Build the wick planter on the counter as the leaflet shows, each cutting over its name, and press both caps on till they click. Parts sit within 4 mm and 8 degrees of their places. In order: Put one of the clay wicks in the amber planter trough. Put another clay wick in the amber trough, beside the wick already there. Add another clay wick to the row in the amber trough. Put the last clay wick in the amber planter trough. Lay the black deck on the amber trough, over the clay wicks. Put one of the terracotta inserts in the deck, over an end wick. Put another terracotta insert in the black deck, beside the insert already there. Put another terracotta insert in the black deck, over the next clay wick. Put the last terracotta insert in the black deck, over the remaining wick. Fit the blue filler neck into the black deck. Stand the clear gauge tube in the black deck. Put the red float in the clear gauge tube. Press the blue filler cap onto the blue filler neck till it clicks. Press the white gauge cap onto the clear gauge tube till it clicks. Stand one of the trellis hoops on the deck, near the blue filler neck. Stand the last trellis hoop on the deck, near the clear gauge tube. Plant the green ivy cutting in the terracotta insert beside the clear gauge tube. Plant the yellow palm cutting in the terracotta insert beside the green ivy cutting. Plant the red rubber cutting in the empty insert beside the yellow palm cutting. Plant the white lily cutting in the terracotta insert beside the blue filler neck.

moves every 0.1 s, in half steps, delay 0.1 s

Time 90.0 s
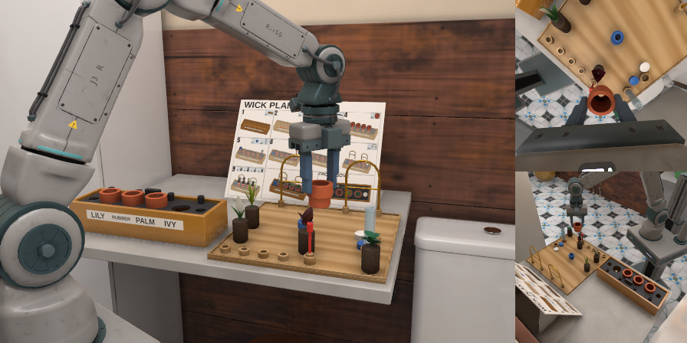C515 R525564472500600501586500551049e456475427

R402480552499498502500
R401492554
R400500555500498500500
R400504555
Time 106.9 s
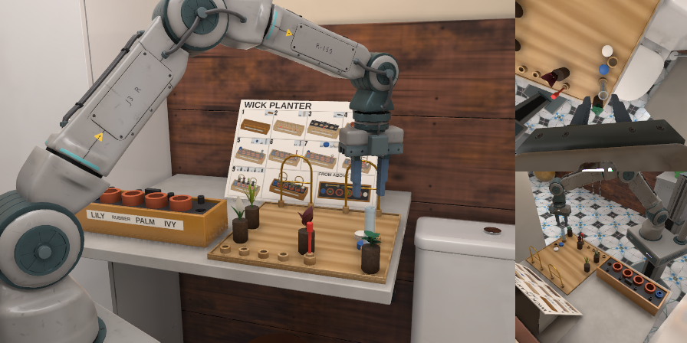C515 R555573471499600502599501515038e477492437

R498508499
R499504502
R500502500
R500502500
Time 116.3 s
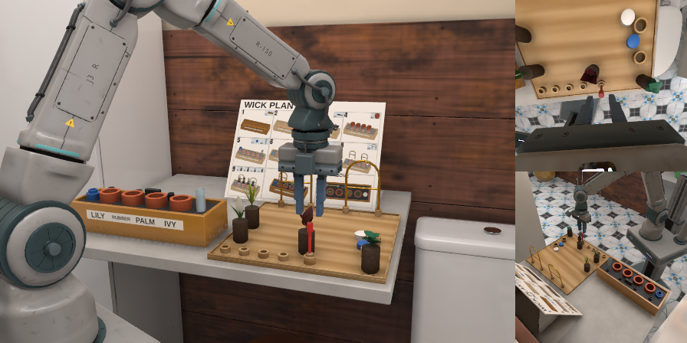C515 R525579465499600502593502463028e456477431

hold
R500502500
hold
hold
hold
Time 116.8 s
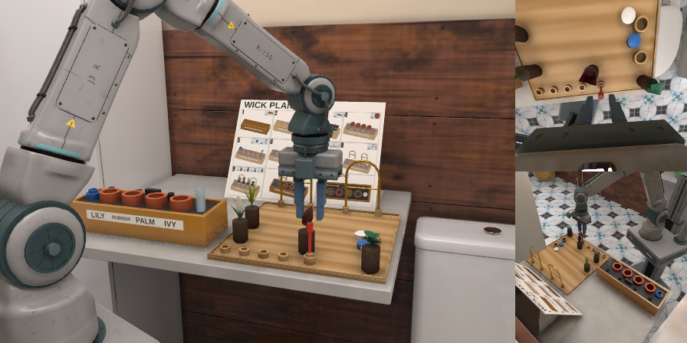C515 R525580465499600502593501463028e457477432

hold
R499512502
R499522502498500499500
R500522500
R500514500
R500506500
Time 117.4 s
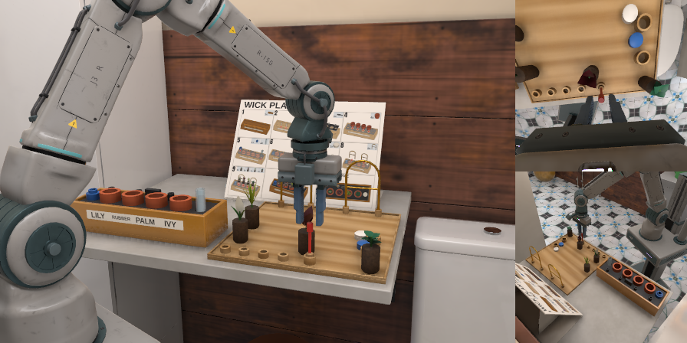C515 R525583465500600501593501463028e458478433

hold
hold
R500500500500500500472
hold
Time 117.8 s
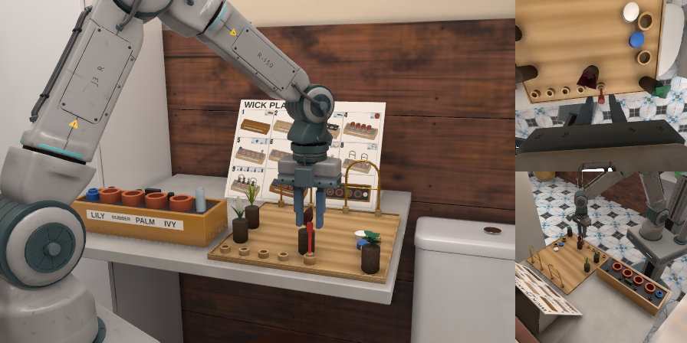C515 R524584466500600501593501463017e458478433

hold
hold
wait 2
R500482500
R500462500
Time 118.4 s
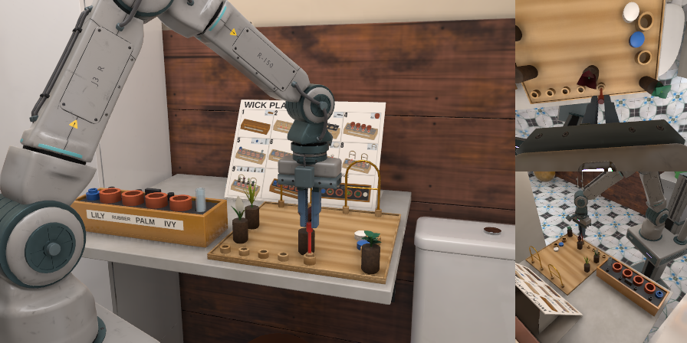C515 R525583466500600501593501463011e457478433

R497440500
R496426502
R491410508
R482402511
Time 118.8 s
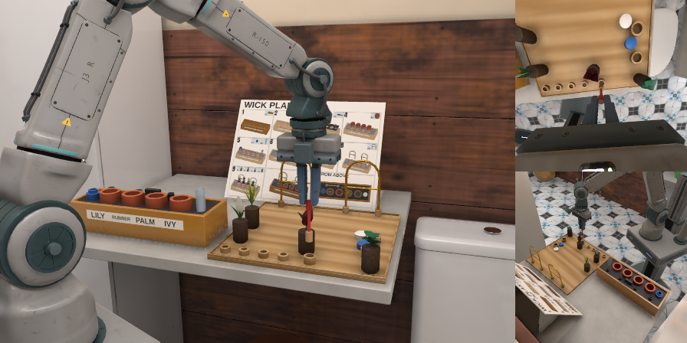C515 R524568466500600501593500463011e452474428

R467404521
R455412531
R437432545
R424452556
